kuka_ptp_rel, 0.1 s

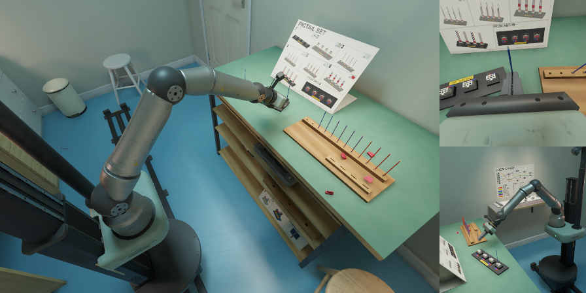R joints -11 41 -4 84 9 0 -5, 813 97 90, 82 8 -56, 9 -100 0, 2. Torso joints 377. Base. Camera 224 -435 697, 26 58 -77, 87 -49 -8

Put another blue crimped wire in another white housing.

PTP_REL {A1 -4.86, A2 0.17, A3 -4.03, A4 0.22, A5 1.50, A6 0.25, A7 1.70}
GRIP(0.0)
